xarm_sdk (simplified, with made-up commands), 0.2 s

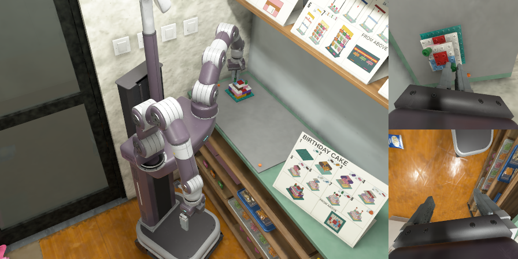R 325 -253 965, 0 0 -100, 0 100 0, 94. L -55 648 933, 0 0 -100, -71 -70 0, 14. Base. Camera 821 -866 2231, -44 56 -70, 80 60 -2
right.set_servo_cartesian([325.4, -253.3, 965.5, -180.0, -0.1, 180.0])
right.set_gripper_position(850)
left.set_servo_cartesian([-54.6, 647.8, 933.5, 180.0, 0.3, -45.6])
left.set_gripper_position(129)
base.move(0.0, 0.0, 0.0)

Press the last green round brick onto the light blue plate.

right.set_servo_cartesian([325.1, -253.0, 965.7, -180.0, -0.1, 180.0])
left.set_servo_cartesian([-55.1, 647.9, 929.4, 179.9, 0.4, -45.6])
left.set_gripper_position(57)
base.move(-0.1, 0.0, 0.0)
